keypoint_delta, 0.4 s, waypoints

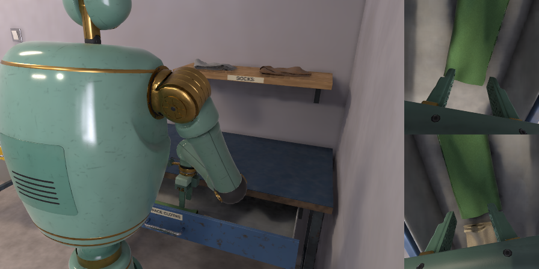R -52 664 1003, -7 100 -1, 37 3 93, 50. L -214 666 1069, 5 100 -3, -37 -1 -93, 50. Base. Camera 1390, 1 36 93, 100 -2 0

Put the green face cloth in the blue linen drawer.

R498518498505501509500499496 L499517498502500507497500494
